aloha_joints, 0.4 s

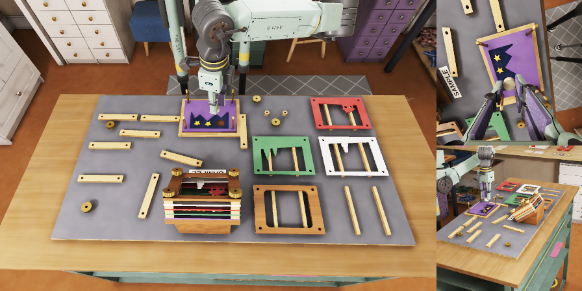R joints -56 106 60 128 57 102 38, 527 -75 958, -2 0 -100, -88 48 1, 22. Torso joints 577. Base. Camera 997 -160 1508, -52 10 -85, 22 98 -2
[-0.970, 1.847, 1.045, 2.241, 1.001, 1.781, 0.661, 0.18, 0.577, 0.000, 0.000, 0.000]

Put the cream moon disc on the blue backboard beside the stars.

[-1.023, 1.851, 1.130, 2.265, 1.064, 1.712, 0.731, 0.15, 0.577, 0.000, 0.000, 0.000]
